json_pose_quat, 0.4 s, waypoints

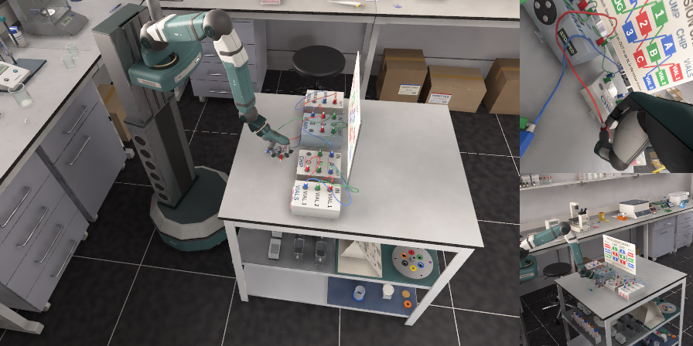R 619 -73 50, 22 -30 -93, 96 24 14, 1, tips 18 34 106, 19 57 107, 6 44 64. Base. Camera 1007 -1030 1173, -30 58 -76, 91 41 -5
{"arm": {"position": [0.619, -0.073, 0.050], "rotation": [0.182, 0.613, 0.767, -0.052], "gripper": 0.001, "thumb": [0.018, 0.034, 0.106], "index": [0.019, 0.057, 0.107], "middle": [0.006, 0.044, 0.064]}, "base": [0.000, 0.000, 0.000]}

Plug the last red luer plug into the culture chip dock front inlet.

{"arm": {"position": [0.640, -0.057, 0.095], "rotation": [0.109, 0.740, 0.658, 0.088], "gripper": 0.000, "thumb": [0.019, 0.041, 0.102], "index": [0.020, 0.050, 0.104], "middle": [0.006, 0.045, 0.064]}}
